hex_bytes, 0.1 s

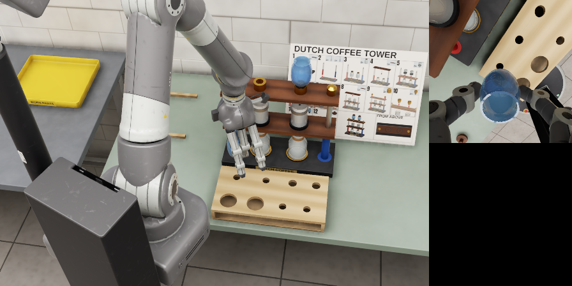R -20 1247 1141, 0 100 0, 36 0 -93, 50, tips 0 -39 176, 30 108 169, 0 35 178, -30 108 169. Base. Camera 1451, -5 74 68, 100 7 0

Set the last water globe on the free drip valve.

8577E76B57FF8037EEC448008008008007E28118008008008007E2811800800800
